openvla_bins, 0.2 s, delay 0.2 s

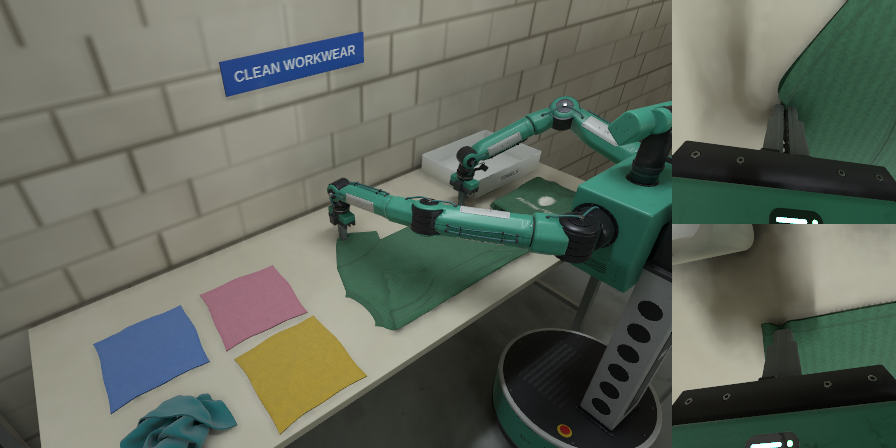R 518 -86 1799, 4 82 57, 57 45 -69, 0. L 26 47 1677, 6 82 57, 56 45 -69, 3. Base. Camera 1025, -5 -81 -58

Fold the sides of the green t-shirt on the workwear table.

126 126 130 128 128 128 81 128 128 128 128 128 128 12 128 128 128
